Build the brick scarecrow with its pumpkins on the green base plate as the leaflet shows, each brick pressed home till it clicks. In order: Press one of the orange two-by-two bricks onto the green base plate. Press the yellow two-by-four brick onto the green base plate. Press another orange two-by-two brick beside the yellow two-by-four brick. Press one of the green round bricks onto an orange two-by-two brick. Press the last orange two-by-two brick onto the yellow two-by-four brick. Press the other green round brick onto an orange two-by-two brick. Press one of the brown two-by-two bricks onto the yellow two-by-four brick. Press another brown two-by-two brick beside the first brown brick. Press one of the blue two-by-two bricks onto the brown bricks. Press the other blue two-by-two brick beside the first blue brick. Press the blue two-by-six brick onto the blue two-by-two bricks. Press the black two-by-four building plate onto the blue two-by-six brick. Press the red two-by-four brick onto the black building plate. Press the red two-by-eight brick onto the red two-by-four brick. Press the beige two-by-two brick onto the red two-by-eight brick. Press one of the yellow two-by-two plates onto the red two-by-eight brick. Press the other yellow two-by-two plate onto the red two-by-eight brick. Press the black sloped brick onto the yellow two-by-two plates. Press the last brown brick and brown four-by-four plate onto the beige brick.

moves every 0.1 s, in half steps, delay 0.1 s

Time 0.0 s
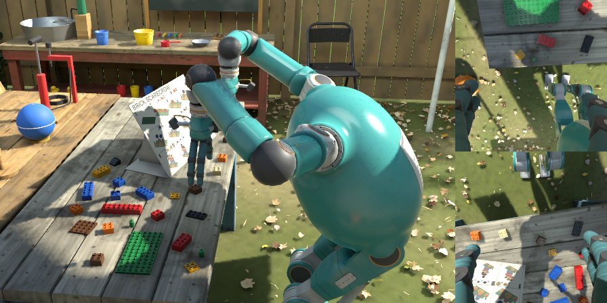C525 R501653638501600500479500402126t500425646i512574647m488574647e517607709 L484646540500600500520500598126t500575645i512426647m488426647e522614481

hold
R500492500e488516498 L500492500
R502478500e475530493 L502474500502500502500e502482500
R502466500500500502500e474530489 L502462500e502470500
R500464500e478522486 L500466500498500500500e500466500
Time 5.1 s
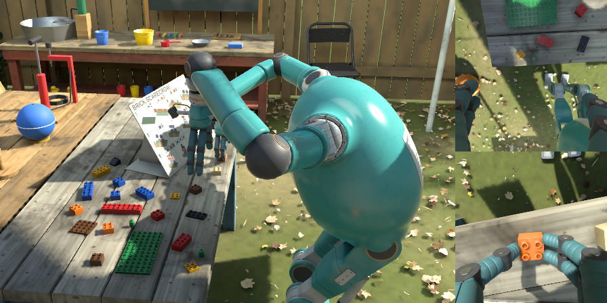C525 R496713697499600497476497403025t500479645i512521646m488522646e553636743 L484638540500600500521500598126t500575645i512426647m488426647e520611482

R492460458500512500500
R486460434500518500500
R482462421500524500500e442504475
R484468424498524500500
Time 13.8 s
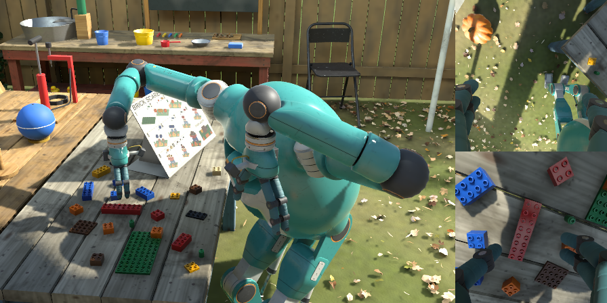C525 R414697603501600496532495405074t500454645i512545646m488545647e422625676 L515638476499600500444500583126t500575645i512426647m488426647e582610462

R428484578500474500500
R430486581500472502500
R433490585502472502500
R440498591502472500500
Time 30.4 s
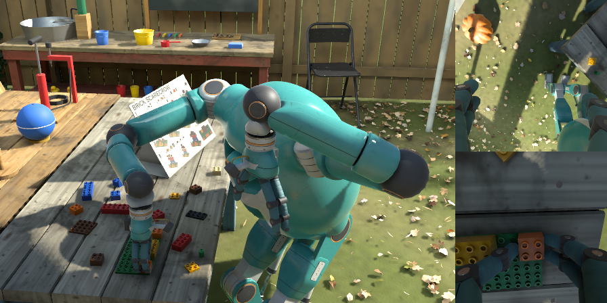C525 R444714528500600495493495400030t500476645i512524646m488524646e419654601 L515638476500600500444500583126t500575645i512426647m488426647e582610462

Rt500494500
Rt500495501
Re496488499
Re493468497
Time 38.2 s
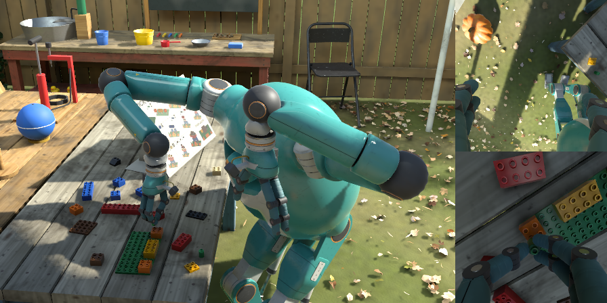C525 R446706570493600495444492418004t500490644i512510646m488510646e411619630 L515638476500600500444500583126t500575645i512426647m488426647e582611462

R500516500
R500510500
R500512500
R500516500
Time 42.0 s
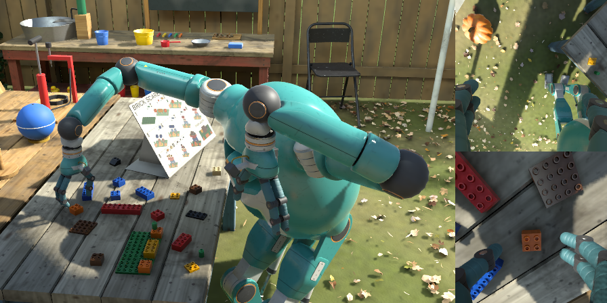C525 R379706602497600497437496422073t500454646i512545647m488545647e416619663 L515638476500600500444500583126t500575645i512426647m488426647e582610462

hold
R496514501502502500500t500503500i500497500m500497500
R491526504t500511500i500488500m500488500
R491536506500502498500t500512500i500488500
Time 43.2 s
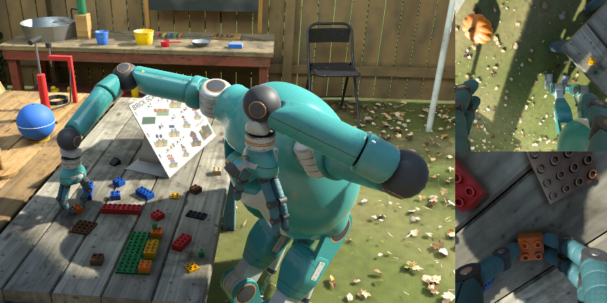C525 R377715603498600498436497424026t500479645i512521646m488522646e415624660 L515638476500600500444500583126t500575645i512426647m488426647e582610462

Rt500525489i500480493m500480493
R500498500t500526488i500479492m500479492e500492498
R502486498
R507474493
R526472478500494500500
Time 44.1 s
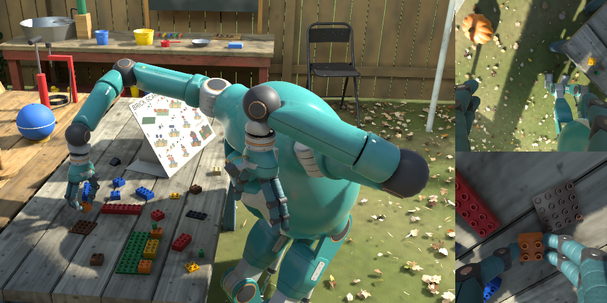C525 R389708594498600497443496418025t500479645i512521646m488521646e415620659 L515638476500600500444500583126t500575645i512426647m488426647e582610462

R582488432500478498500e487490459
R582492434500478500500e487494451
R583492434498478500500e489496449
R584488432498478500500
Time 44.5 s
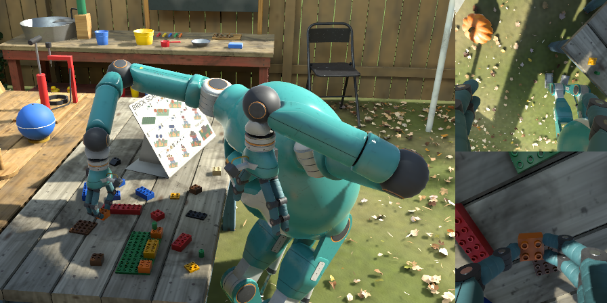C525 R407706579499600497458497409025t500479645i512521646m488521646e413618651 L515638476500600500444500583126t500575645i512426647m488426647e582610462

R582490434500478498500
R582492434500478498500
R584490432498478498500e496500426
R583490434498478500500e501496419 Le502500500
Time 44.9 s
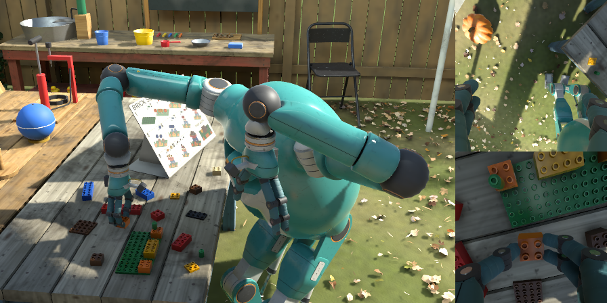C525 R425703565500600496473497404025t500479645i512521646m488521646e411618637 L515638476500600500444500583126t500575645i512426647m488426647e582610462

R581492436500478500500e505496418
R572494440498482500500
R562508453500484498500
R539510467
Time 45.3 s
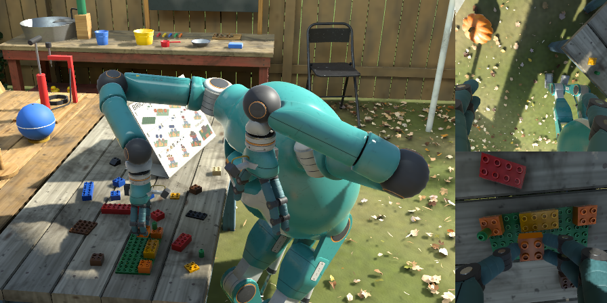C525 R441702552500600496488496401025t500479645i512521646m488521646e412618619 L515638476500600500444500583126t500575645i512426647m488426647e582610462

R522514482498496500500
R509512494498498500500
hold
R500500500
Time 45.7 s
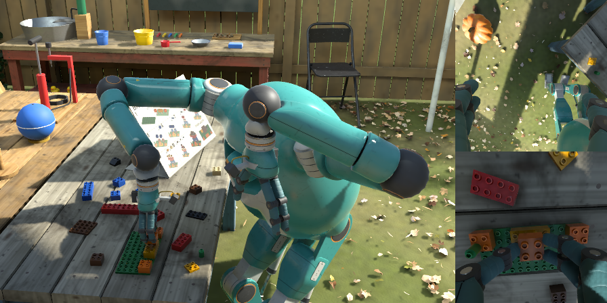C525 R446704548501600496492496400025t500479645i512521646m488521646e413620612 L515638476500600500444500583126t500575645i512426647m488426647e582610462

hold
R500500500
R498504500
R498508500
R498512500
R498516500500500502500
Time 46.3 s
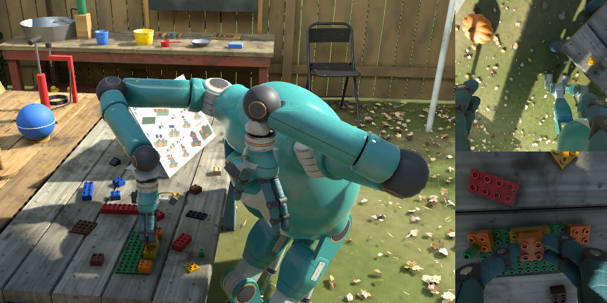C525 R445706548501600496491496400025t500479645i512521646m488521646e413621612 L515638476500600500444500583126t500575645i512426647m488426647e582610462

R500514500
R500512500
R500512500
R500514500
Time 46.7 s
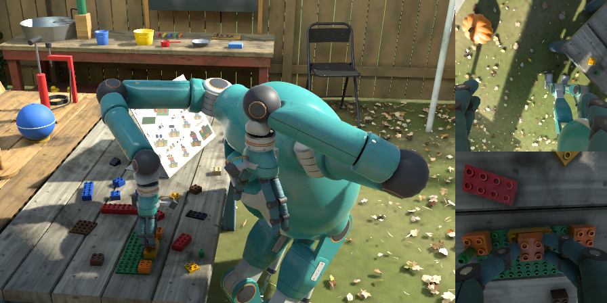C525 R445708548500600495492495400025t500479645i512521646m488521646e413622611 L515638476500600500444500583126t500575645i512426647m488426647e582610462

R500520500
R500524500
R500520500
hold
hold
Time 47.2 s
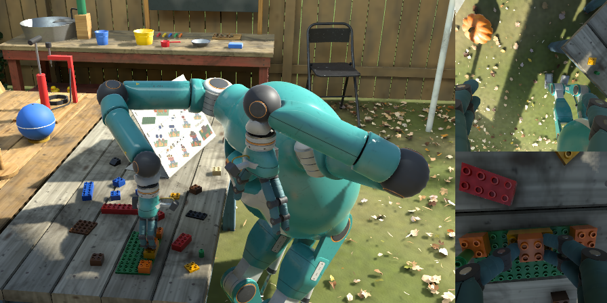C525 R445709548500600495492495400025t500479644i512521646m488521646e413623611 L515638477500600500444500583126t500575645i512426647m488426647e582610462

R500508502t500514495i500489497m500489497
R500500502t500501500i500500501m500500501
R500500502t500498500i500501500m500501500
Rt500497500i500502500m500502500
Rt500497499i500503499m500503499
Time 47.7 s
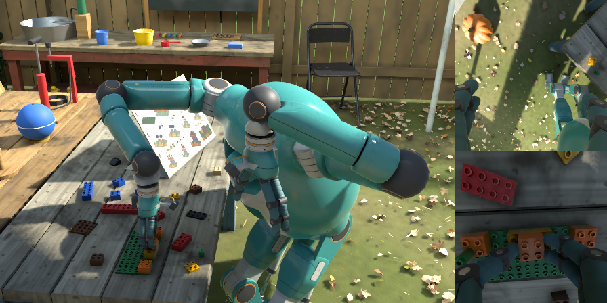C525 R445709548500600495492495400029t500476645i512523646m488523646e413623611 L515638476500600500444500583126t500575645i512426647m488426647e582610462

R500500500t500492500i500508500m500508500
Rt500489501i500511500m500511500
hold
R500498500t500496500i500504500m500504500
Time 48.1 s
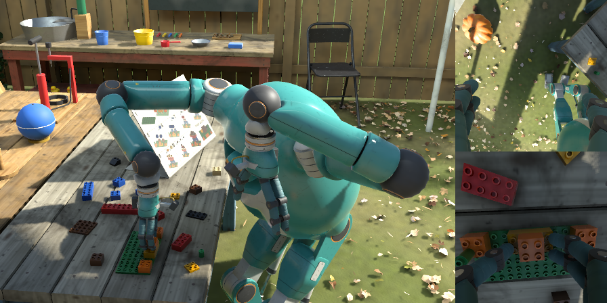C525 R445709548500600495492496400047t500467645i512531646m488532646e413623612 L515638476500600500444500583126t500575645i512426647m488426647e582610462

R500488500t500499500e502488498
R502476498500498500500e502480502
R521468498500494500500e505478493
R543468496500490500500
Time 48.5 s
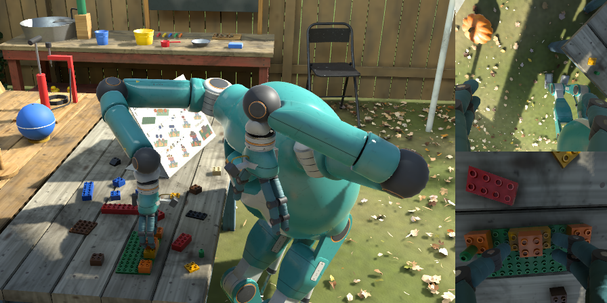C525 R446706548500600495493495400051t500465645i512534646m488534646e413621612 L515638476499600500444500583126t500575645i512426647m488426647e582610462

R571478493500480500500
R592492489500470500500
R600504486500466500500
R598510488498468500500e529504432
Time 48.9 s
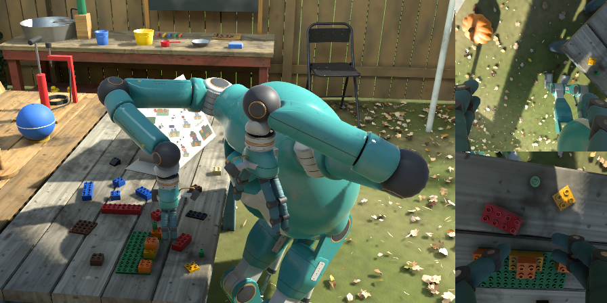C525 R462702546501600495510495401051t500465645i512534646m488534646e416619604 L515638476500600500444500583126t500575645i512426647m488426647e582610462

R587512490498470500500
R571514493500476500500
R545518496500486500500
R523520498
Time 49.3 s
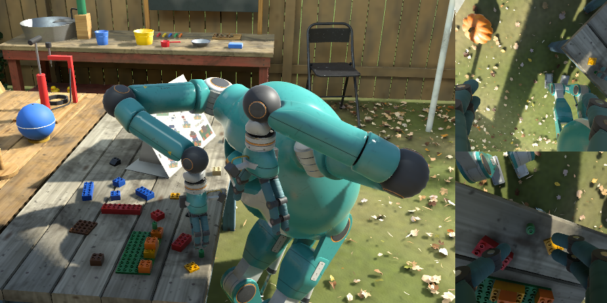C525 R480705544501600495530495405051t500465645i512534646m488534646e423620590 L515638476500600500444500583126t500575645i512426647m488426647e582610462

hold
R500504498
hold
R500500500500498500500
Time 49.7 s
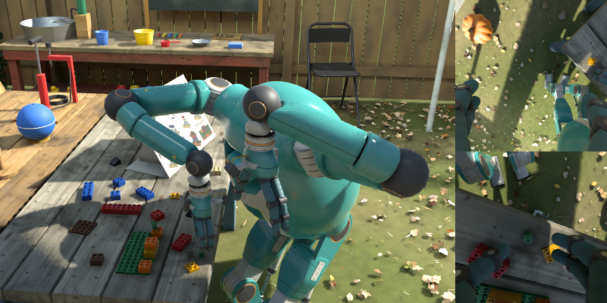C525 R481707544501600495530494405051t500465645i512534646m488534646e424622588 L515638476500600500444500583126t500575645i512426647m488426647e582610462

hold
hold
R497512504t500504500i500496500m500496500
R497524506t500505500
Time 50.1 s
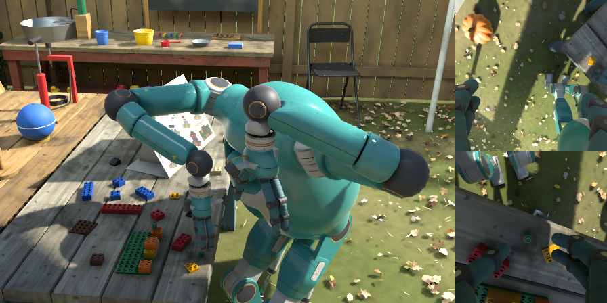C525 R481707544501600494531494405051t500465645i512534646m488534646e424622588 L515638476500600500444500583126t500575645i512426647m488426647e582610462

R497534506i500496500m500496500
R497536504t500505500i500496500m500496500
R500528502t500505500i500496500m500496500
R502516500t500505500i500496500m500496500
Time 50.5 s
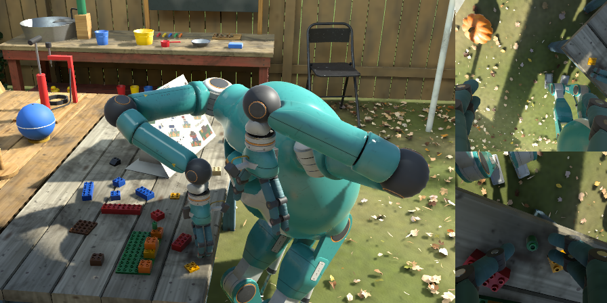C525 R481714545502600495531495405040t500471645i512529646m488529646e423627588 L515638476500600500444500583126t500575645i512426647m488426647e582610462

R500506500t500505500i500496500m500496500
Rt500504500i500496500m500496500
Rt500504500i500496500m500496500
Rt500504500i500496500m500496500
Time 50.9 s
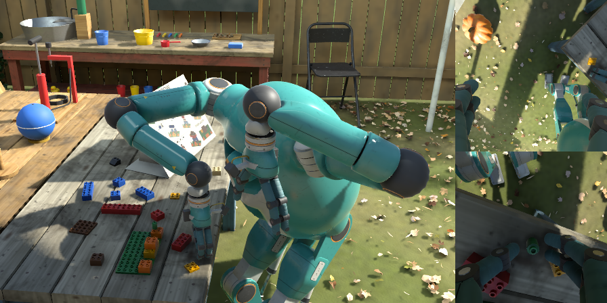C525 R481715545502600495531494405030t500477645i512524646m488524646e423628587 L515638476500600500444500583126t500575645i512426647m488426647e582610462

Rt500504500i500496500m500496500
Rt500504500i500496500m500496500
Rt500504500i500496500m500496500
Rt500504500i500496500m500496500
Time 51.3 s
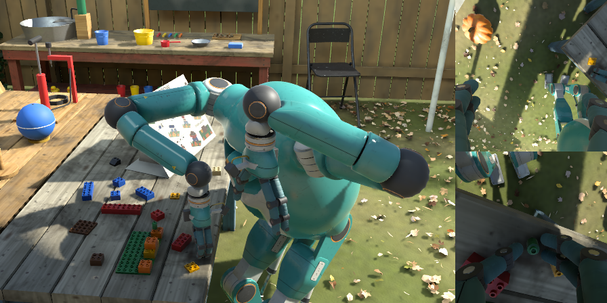C525 R481715545502600495531494405021t500482645i512519646m488520646e423628587 L515638476500600500444500583126t500575645i512426647m488426647e582610462

Rt500504500i500496500m500496500
Rt500504500i500496500m500496500
Rt500504500i500496500m500496500
Rt500504500i500496500m500496500
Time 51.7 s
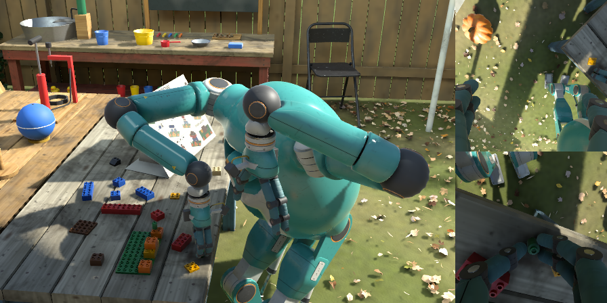C525 R481715545502600495531494405011t500487645i512515646m488515646e423628587 L515638476500600500444500583126t500575645i512426647m488426647e582610462

Rt500504500i500496500m500496500
Rt500499500i500501500m500499500
Rt500505498i500497499m500497499
Rt500511495i500493497m500493497
Rt500515493i500489496m500489496
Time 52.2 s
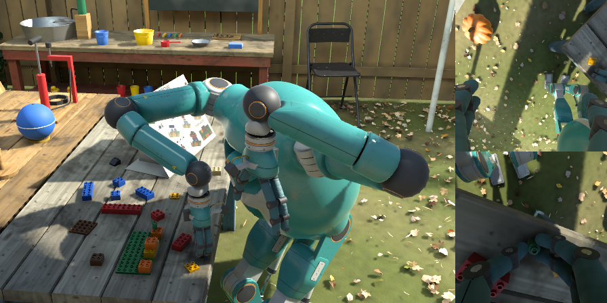C525 R481715545502600495531494405008t500488645i512513646m488513647e423628587 L515638476500600500444500583126t500575645i512426647m488426647e582610462

Rm500489496
R500498500i500490496m500488495
R498488500
R491476496i500492497
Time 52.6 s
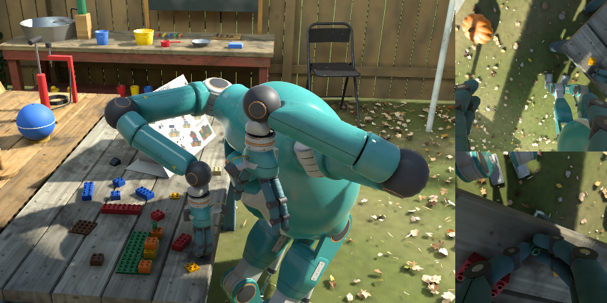C525 R481715545502600495531494405003t500491644i512510645m488512646e423628587 L515638476500600500444500583126t500575645i512426647m488426647e582610462

R468468486498498500500e488470522
R442464473498496500500
R421466465498494498500
R406472458496492497500
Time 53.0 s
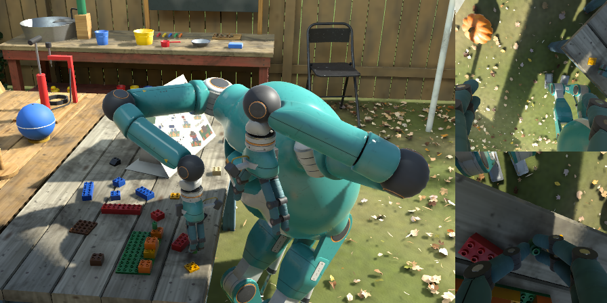C525 R474709542502600494533493406003t500491644i512510645m488512646e421623592 L515638476500600500444500583126t500575645i512426647m488426647e582610462

R400476457496490499500
R400480457496490499500e489494524
R412486461496490499500
R425494466
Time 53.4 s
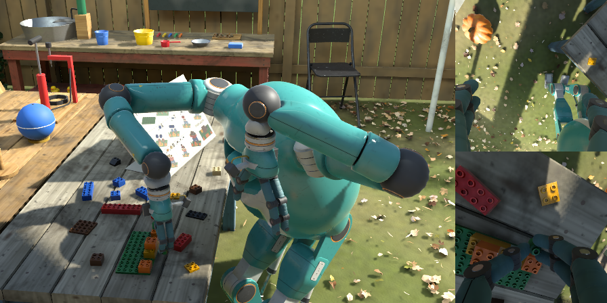C525 R453704533504600492539491408003t500491644i512510645m488512646e417622599 L515638476500600500444500583126t500575645i512426647m488426647e582610462

R449506478498496502500
R472514489
R489510494
hold
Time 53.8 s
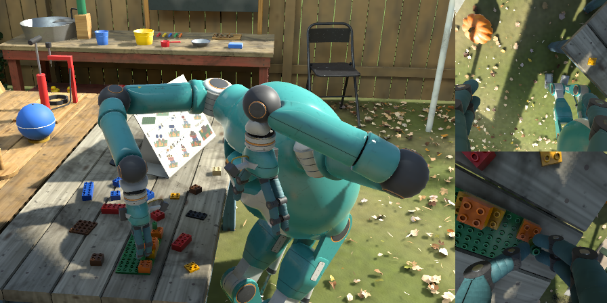C525 R441704527504599490542489410003t500491644i512510645m488512646e417624601 L515638476500600500444500583126t500575645i512426647m488426647e582610462

hold
hold
hold
R500504502500500502500
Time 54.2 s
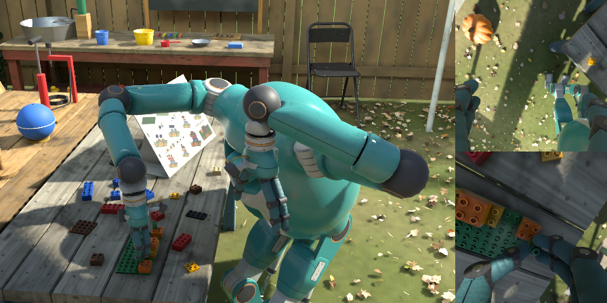C525 R441705527504599490542489410003t500491644i512510645m488512646e417624600 L515638476500600500444500583126t500575645i512426647m488426647e582610462

R500510502499500504500
R502514502
R502516502498500502500
R500514502
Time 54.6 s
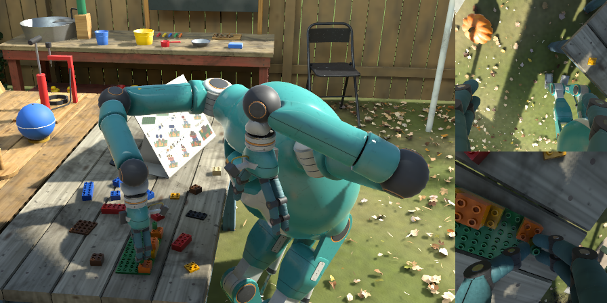C525 R441707527502599489542489410003t500491644i512510645m488512646e417625600 L515638476500600500444500583126t500575645i512426647m488426647e582610462

R498512500
R500514498
R500516500
R500512500
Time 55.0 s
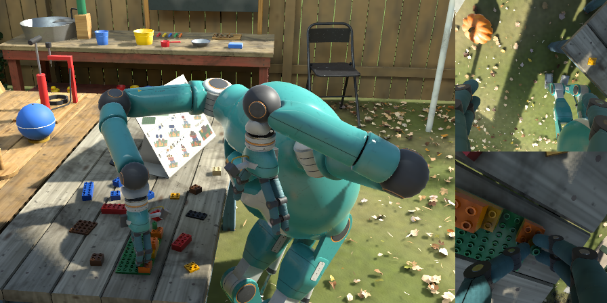C525 R441710527502599488542489410003t500491644i512510645m488512646e416627600 L515638476500600500444500583126t500575645i512426647m488426647e582610462

hold
R500510500
Rt500511495m500487495
R500508500t500509496i500494498m500490496
R500504500t500503499i500498499m500497499
R500500502t500499500i500501500m500501500
R500500502t500498500i500502500m500502500
R500500500t500497500i500503500m500503500
Rt500496500i500504500m500504500
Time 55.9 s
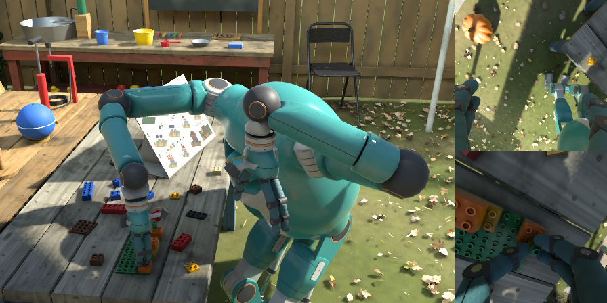C525 R441710527502599488542489410006t500489644i512512646m488514646e416627600 L515638476500600500444500583126t500575645i512426647m488426647e582610462

Rt500485501i500514501m500513500
Rt500483501i500516501m500513500
Rt500489500i500509500m500507500
Rt500497500i500502500m500501500
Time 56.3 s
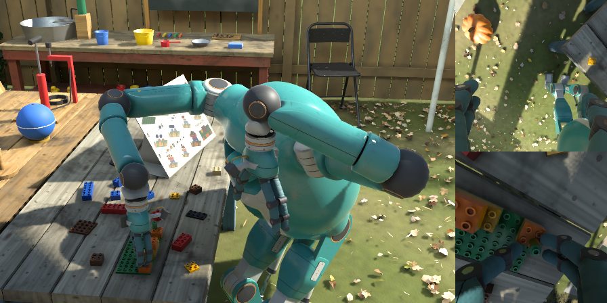C525 R441710527502599489542489410029t500477645i512523646m488524646e416627600 L515638476500600500444500583126t500575645i512426647m488426647e582610462

R500494500t500494500i500505500m500505500
R500482500t500486500i500514500m500514500e502482498
R491472502500502500500t500482500i500519500m500518500
R472466509502508500500t500486500m500514500
